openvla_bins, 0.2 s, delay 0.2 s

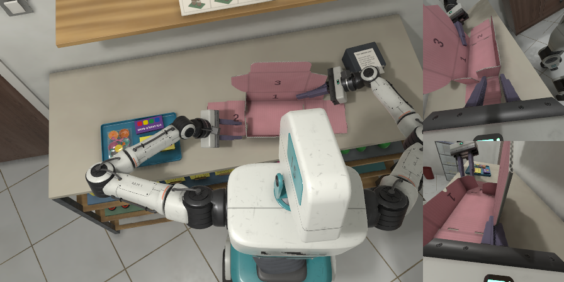R 337 -175 1512, -84 18 51, 2 -93 36, 2. L 96 -38 1464, 72 2 69, 1 100 -4, 40. Base. Camera 2240, -7 -38 -92

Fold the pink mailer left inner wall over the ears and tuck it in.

128 128 128 128 128 128 0 102 121 126 98 122 132 160 128 128 128
